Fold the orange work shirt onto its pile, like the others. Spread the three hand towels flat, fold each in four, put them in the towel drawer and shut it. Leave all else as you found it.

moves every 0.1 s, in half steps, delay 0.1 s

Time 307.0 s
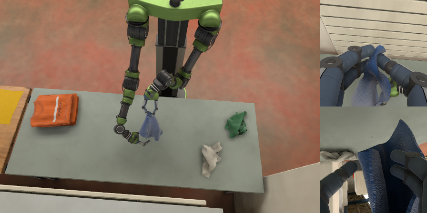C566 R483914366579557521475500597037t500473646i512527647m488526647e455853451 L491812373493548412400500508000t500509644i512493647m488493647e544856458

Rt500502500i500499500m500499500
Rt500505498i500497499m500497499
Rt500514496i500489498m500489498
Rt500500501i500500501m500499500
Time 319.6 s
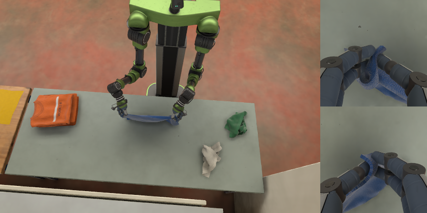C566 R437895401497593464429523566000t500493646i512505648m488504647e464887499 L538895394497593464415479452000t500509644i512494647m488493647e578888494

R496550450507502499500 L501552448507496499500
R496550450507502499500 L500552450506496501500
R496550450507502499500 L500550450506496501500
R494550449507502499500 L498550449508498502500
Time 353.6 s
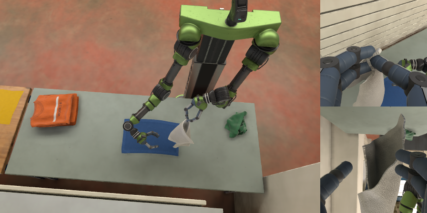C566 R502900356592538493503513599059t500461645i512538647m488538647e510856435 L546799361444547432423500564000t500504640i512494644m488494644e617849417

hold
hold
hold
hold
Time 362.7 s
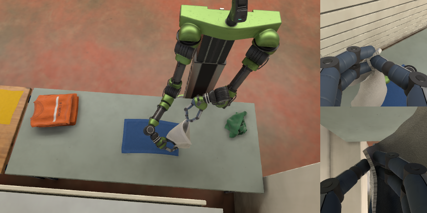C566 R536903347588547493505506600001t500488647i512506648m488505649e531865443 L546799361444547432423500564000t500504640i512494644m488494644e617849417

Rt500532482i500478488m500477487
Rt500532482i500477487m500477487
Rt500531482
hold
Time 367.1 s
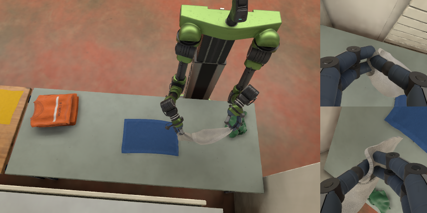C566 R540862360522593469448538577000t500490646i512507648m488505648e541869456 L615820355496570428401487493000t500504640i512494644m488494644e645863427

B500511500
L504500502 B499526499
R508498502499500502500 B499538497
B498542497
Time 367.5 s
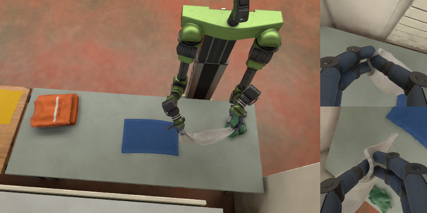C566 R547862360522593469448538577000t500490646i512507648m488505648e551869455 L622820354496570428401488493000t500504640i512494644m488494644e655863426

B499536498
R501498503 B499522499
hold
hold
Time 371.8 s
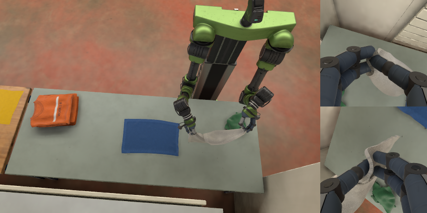C566 R560862361519593469446536576000t500490646i512507648m488505648e562870457 L638824353496572431402485490000t500504640i512494644m488494644e669865430

R526496519499496511500 L568558496515490510500
R524496518499494511500 L567558498514490508500
R525496516498494512500 L564558499514490508500
R525496516500496513500 L564558503514490508500
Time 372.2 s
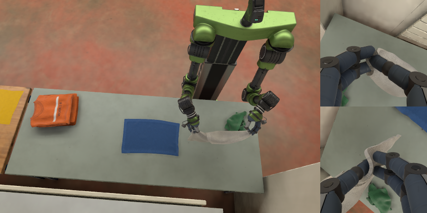C566 R565861364513594469441533574000t500490646i512507648m488505648e564870459 L650835352496578437403481483000t500504640i512494644m488494644e675868438

R528496520498496512500 L565556510516488509500
R530496521498494512500 L564556517518484510500
R529498523496492511500 L564554526520480509500
R530498523495492513500 L561554531520478509500
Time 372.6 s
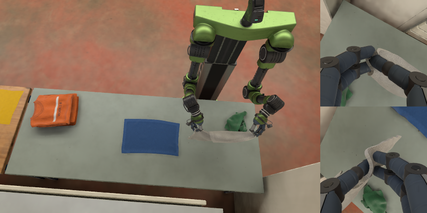C566 R569861367506594468437529572000t500490646i512507648m488505648e565870462 L662846354496583445406477473000t500504640i512494644m488494644e678869445

R530498523493492512500 L560552537520478509500
R531498522493494512500 L559552539520478509500
R529500523494494511500 L556550540520478509500
R526500519494494511500 L547542535519482508500
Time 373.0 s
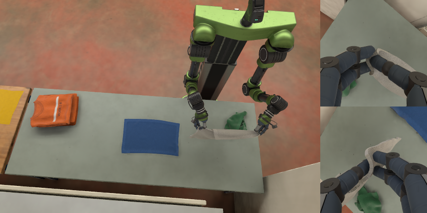C566 R575861370500593465432526568000t500490646i512507648m488505648e566871467 L673855360497590456412476458000t500504640i512494644m488494644e678870453

R519500515 L536530526513486505500
R511498508498496504500 L521518516508492502500
R504498505499498502500
L503500504
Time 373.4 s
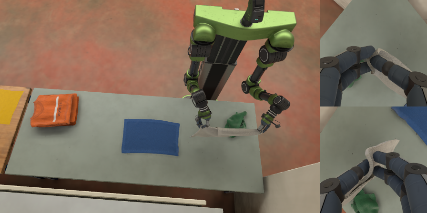C566 R578861372497593463429524566000t500490646i512507648m488505648e567871469 L679861364497593463417477450000t500504640i512494644m488494644e678871456

L501498503500500500500
hold
hold
hold
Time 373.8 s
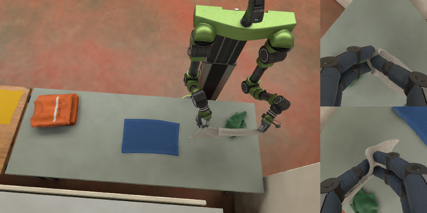C566 R578861372497593463428524565000t500490646i512507648m488505648e567871469 L679861364497593463417477449000t500504640i512494644m488494644e678871456

hold
R498500504 L497498501
hold
hold
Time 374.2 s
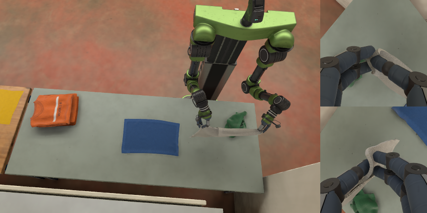C566 R578861373497593463428524565000t500490646i512507648m488505648e567871470 L679861364497593463417477449000t500504640i512494644m488494644e678871456

R499500502
hold
hold
R499500502 L499500502
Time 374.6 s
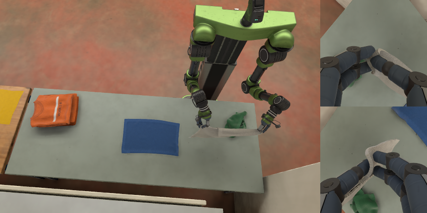C566 R578861372497593463428524565000t500490646i512507648m488505648e567871470 L679861364497593463417477449000t500504640i512494644m488494644e678871456

R499510502e501512498 L499510502e500512500
R499526502e501528498 L499528502e500528500
R500544504e499544502 L501546503e498544504
R501556503e499550506 L501556503e498550508
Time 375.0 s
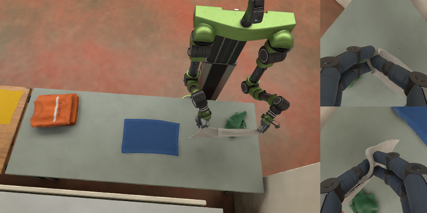C566 R578864372497593463428524565000t500490646i512507648m488505648e567875470 L678864364497593463417477449000t500504640i512494644m488494644e678875457

R501560503e501550507 L501558503e498550508
R499554502e500550504 L498554504e499550506
R498544504e500550496 L498546504e501550498
R499528502e500544487 L499530502e504544489
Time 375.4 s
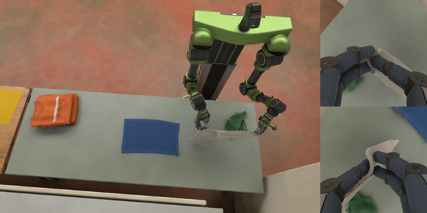C566 R578875373497593463428524566000t500490646i512507648m488505648e567884471 L678875364497593463417477449000t500504640i512494644m488494644e678884458

hold
hold
L501498503
hold
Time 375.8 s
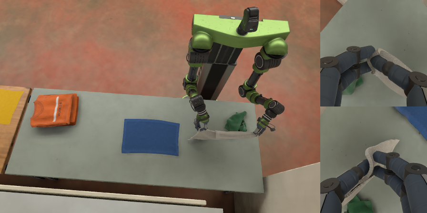C566 R578877372497593463428524565000t500490646i512507648m488505648e567887470 L678877364497593463417477449000t500504640i512494644m488494644e678887456

hold
hold
hold
hold
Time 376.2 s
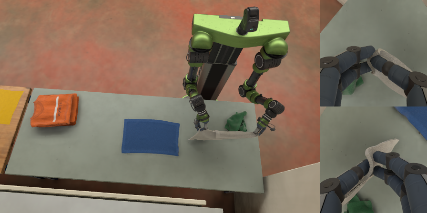C566 R578877372497593463428524565000t500490646i512507648m488505648e567887470 L679877364497593463417477449000t500504640i512494644m488494644e678887456

hold
hold
hold
hold
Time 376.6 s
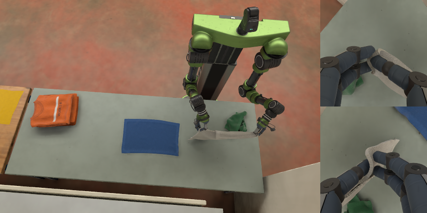C566 R578877372497593463428524565000t500490646i512507648m488505648e567887470 L679877364497593463417477449000t500504640i512494644m488494644e678887456

hold
hold
hold
hold
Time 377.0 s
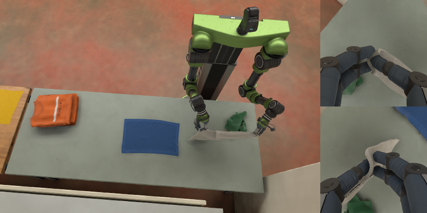C566 R578877372497593463428524565000t500490646i512507648m488505648e567887470 L679877364497593463417477449000t500504640i512494644m488494644e678887456

hold
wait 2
R498506492 L500506491
R494514481 L500514479500502500500
R492526464 L501526462500504500500
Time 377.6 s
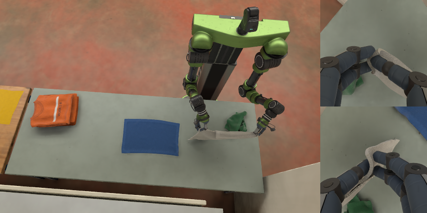C566 R578878372497593463428524565000t500490646i512507648m488505648e567887469 L679878363497593463417477450000t500504640i512494644m488494644e678887456

R490534451 L500534450498504499500
R490540444500502500500 L500542445500504500500
R489544446502502501500 L498544444
R491548450 L499546447503500499500
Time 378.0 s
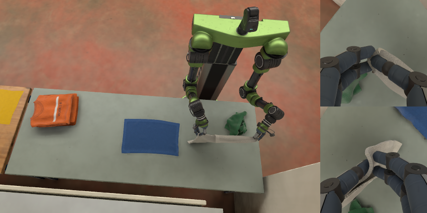C566 R576885363497593463429524566000t500490646i512507648m488505648e566887465 L678885354496593463415478452000t500504640i512494644m488494644e679886451

R493550451503502499500 L497550451503500499500
R494552453504502500500 L496552452504498500500
R494552453505502498500 L496552452504498500500
R494554453505502498500 L497552451504498500500
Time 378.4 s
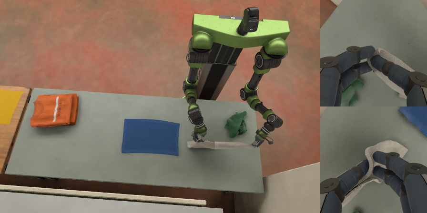C566 R575894353497594466430522568000t500490646i512507648m488505648e566886460 L678894345497594466416479451000t500504640i512494644m488494644e680886447

R493554451 L499552452504498500500
R493554451503502499500 L498554453504498500500
R494552453503502499500 L498552453504498500500
R494552453505502498500 L496552452504498500500
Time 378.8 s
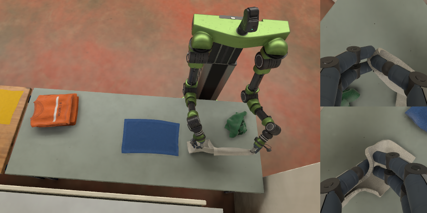C566 R574904344497595469431521569000t500490646i512507648m488505648e566885454 L678904336497595469416481449000t500504640i512494644m488494644e680885441

R494552453505502498500 L496552452
R495552451 L497552451503498499500
R495552451503502499500 L497552451504498500500
R495552451504502500500 L497550451504498500500
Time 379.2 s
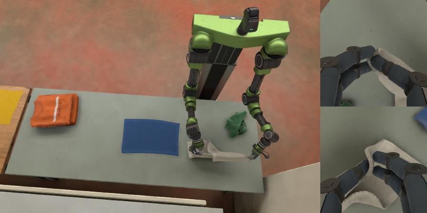C566 R573914335497596472431519570000t500490646i512507648m488505648e566884447 L677914327497596471417482448000t500504640i512494644m488494644e681883434

R495550451504502500500 L496550452504498500500
R495550451504502500500 L495550451504498500500
R495552451504504497500 L495552451
R495552451504504497500 L496552450503498499500
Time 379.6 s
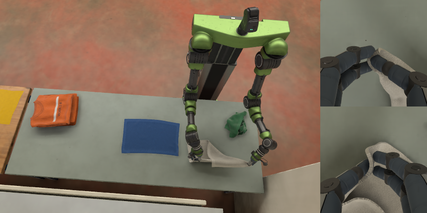C566 R572924326497597475433516572000t500490646i512507648m488505648e565881438 L676923317497597475417484446000t500504640i512494644m488494644e681880425

R495552451504502497500 L497550451504498500500
R495550451504502500500 L497550451504498500500
R495550451504502500500 L496550452504498500500
R495550451503502499500 L495550451503498499500
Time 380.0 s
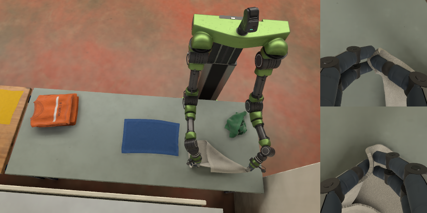C566 R571933317498598478434515574000t500490646i512507648m488505648e565876427 L676933308497597478418485445000t500504640i512494644m488494644e682875415

R495550454503502499500 L496548452503498499500
R494542460503502499500 L496540461503500499500
R496530470503502499500 L497530471503500499500
R497516485 L499516486
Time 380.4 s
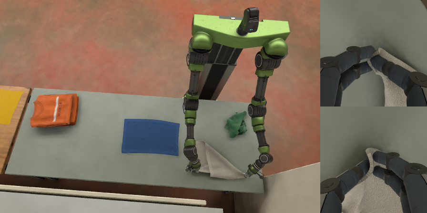C566 R570942309498598481435513575000t500490646i512507648m488505648e564870417 L675942300498598480418487444000t500504640i512494644m488494644e682867404

hold
hold
hold
hold
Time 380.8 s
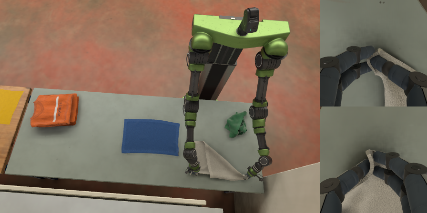C566 R570944307498598481435513575000t500490646i512507648m488505648e564869415 L675943298498598481418487444000t500504640i512494644m488494644e682866402

R501482514 L500482513
R503462527497498501500 L501462528497500501500
R507434549495496502500 L501436548495502502500
R507414566492496502500 L502414567493502501500
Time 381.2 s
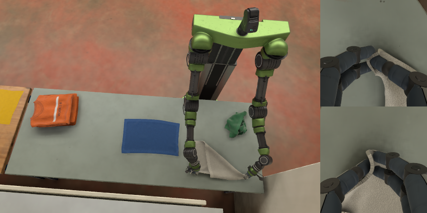C566 R570940310498598480435514575000t500490646i512507648m488505648e564873422 L675940301498598480418487444000t500504640i512494644m488494644e682871409

R509402576490496501500 L502402576491502500500
R509402576493496501500 L503400579491502500500
R510404574493496501500 L502402576491502500500
R510406569493496501500 L502402572494504499500
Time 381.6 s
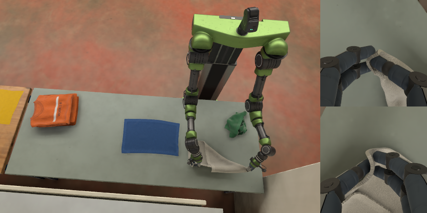C566 R572923322498597475433517572000t500490646i512507648m488505648e565881437 L675923314497596474418483446000t500504640i512494644m488494644e681880425

R509412562495496502500 L499400568494504499500
R510418556495498502500 L499396565491504500500
R511426547497498501500 L495392563489504499500
R513434539497498501500 L494390561489504499500
